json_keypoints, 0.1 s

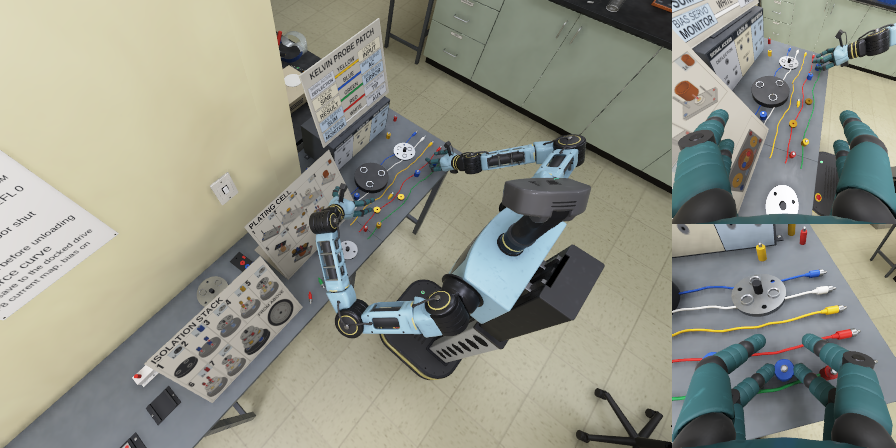R 459 -404 892, 73 -15 -67, -20 -98 0, 37, tips 19 -26 131, 19 27 131, -19 18 130, -19 -17 130. L 518 87 1094, 16 -80 -58, -95 -27 12, 112, tips 19 66 131, 19 -66 131, -19 -66 131, -19 66 131. Base. Camera 158 556 2067, 31 -33 -89, -74 -67 -1
{"right": {"points": [371.1, -386.3, 972.7, 464.2, -376.3, 892.5, 452.9, -432.0, 892.4], "thumb": [18.6, -26.5, 131.3], "index": [18.6, 26.5, 131.4], "middle": [-18.6, 17.6, 130.3], "ring": [-18.6, -17.4, 130.1]}, "left": {"points": [499.4, 183.3, 1163.2, 455.5, 69.1, 1101.9, 581.2, 105.3, 1086.0], "thumb": [18.6, 66.1, 131.0], "index": [18.6, -66.2, 131.0], "middle": [-18.6, -66.2, 131.0], "ring": [-18.6, 66.2, 131.0]}, "base": [0.0, 0.0, 0.000]}

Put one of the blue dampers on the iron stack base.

{"right": {"points": [372.1, -385.6, 999.8, 465.3, -375.3, 919.6, 453.9, -431.4, 919.6], "thumb": [18.6, -27.1, 131.2], "index": [18.6, 26.8, 131.6], "middle": [-18.6, 4.1, 125.2], "ring": [-18.6, -4.0, 125.2]}, "left": {"points": [499.2, 183.6, 1163.3, 455.3, 69.3, 1102.0, 580.9, 105.5, 1086.1]}, "base": [0.0, 0.1, 0.000]}
